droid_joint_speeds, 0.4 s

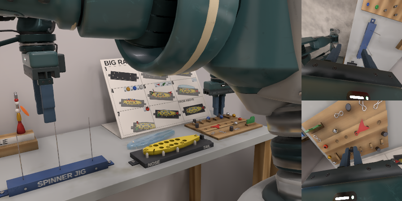R joints 45 49 -46 88 -118 95 -143, 487 -337 51, 0 0 -100, 18 98 0, 12. L joints 120 81 -116 132 -84 89 -40, 323 315 201, 0 0 -100, 100 0 0, 63. Torso joints 429. Base. Camera -233 405 341, 83 -50 -23, -52 -85 -3

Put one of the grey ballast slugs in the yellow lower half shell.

[-0.05, -0.14, 0.02, 0.53, -0.05, 0.28, 0.70, 0.93, 0.00, 0.00, 0.00, 0.00, 0.00, 0.00, 0.00, 0.43, 0.001, 0.000, 0.000, 0.000]
